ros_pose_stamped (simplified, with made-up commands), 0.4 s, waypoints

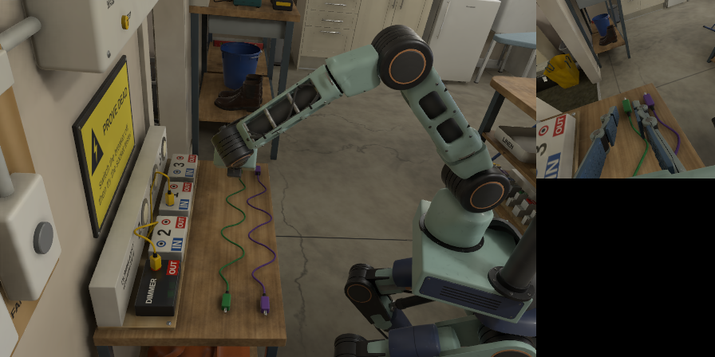R 585 -29 49, 19 -75 -64, -97 -25 1, 30. Base. Camera 299 853 645, 18 -80 -57, -95 -29 10
pose: {position: {x: 0.5847, y: -0.0289, z: 0.0488}, orientation: {x: 0.718, y: -0.552, z: 0.333, w: 0.264}}
gripper: {position: 0.0299}
base: {forward: 0.0000, left: 0.0000, turn_left: 0.000}

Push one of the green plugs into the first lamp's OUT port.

pose: {position: {x: 0.5875, y: -0.0473, z: 0.0212}, orientation: {x: 0.724, y: -0.545, z: 0.334, w: 0.257}}
